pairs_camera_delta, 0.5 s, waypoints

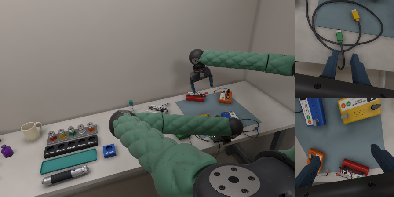R 333 -63 1244, 29 79 53, -94 35 0, 101. L 384 229 1123, -2 47 88, 98 -17 11, 26. Camera 845, -8 -84 -54

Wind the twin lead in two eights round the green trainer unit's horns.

R: position x=+0 y=+0 z=+0 | L: position x=+0 y=+3 z=+1 rotation rx=-0.1 ry=+0.1 rz=+0.0 grip=-26
